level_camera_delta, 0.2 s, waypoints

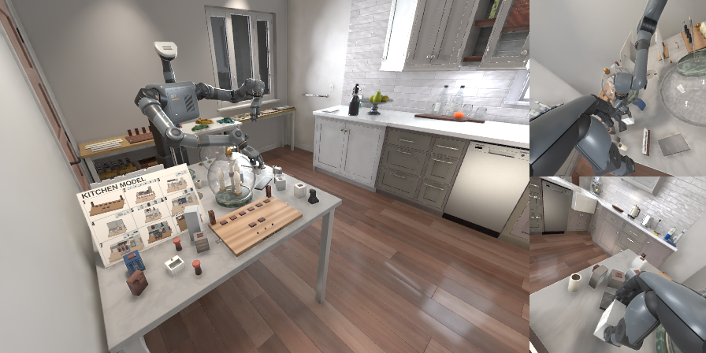R -80 569 1291, 11 98 14, 80 -1 -60, 41, tips 16 17 124, 26 74 125, 6 74 124, -14 42 57. L -81 324 1527, 1 100 -1, 19 1 98, 66, tips 16 -6 124, 27 -88 125, 6 -88 125, -13 -40 67. Base. Camera 1524, -2 45 89, 100 5 0

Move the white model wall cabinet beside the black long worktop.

R502511499500501500485t501519497i499490499m500491498r500499501 L499500500500500500501t500500500i500500500m500500500r500500499
